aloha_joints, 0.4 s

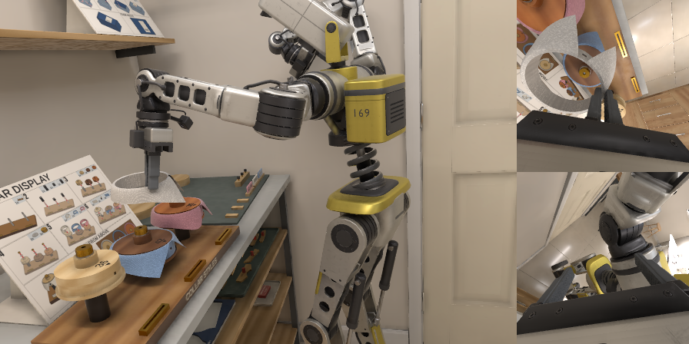R joints 163 20 -139 118 -4 108 144, 175 -161 392, -73 -24 -64, -69 19 70, 110. L joints 88 124 -73 116 87 -99 64, 189 575 245, 6 20 -98, -96 29 0, 7. Torso joints 454. Base. Camera -537 1057 467, 63 -73 -26, -77 -63 -11
[1.540, 2.158, -1.269, 2.019, 1.516, -1.724, 1.124, 0.06, 2.839, 0.350, -2.431, 2.051, -0.066, 1.887, 2.515, 1.00, 0.454, 0.000, 0.000, 0.000]

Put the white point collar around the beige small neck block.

[1.551, 2.150, -1.294, 1.684, 1.489, -1.652, 0.608, 0.00, 2.838, 0.350, -2.431, 2.052, -0.067, 1.885, 2.515, 1.00, 0.454, 0.000, 0.000, 0.000]
